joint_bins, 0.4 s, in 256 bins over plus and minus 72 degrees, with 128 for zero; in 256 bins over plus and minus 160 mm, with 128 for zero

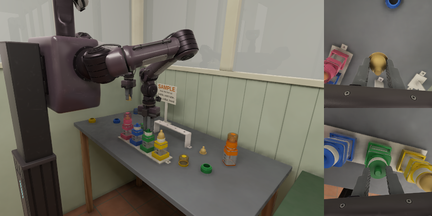R joints 111 34 -125 121 -62 3 -22, 386 -136 133, 0 0 -100, 25 -97 1, 28. L joints 116 36 -121 95 -73 19 -106, 520 205 220, 0 0 -100, 95 31 0, 28. Torso joints 770. Base. Camera -276 -826 518, 71 65 -27, 68 -73 4

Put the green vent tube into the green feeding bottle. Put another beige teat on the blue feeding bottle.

136 136 129 127 123 137 119 115 127 110 136 140 132 128 159 57 128 128 128 128
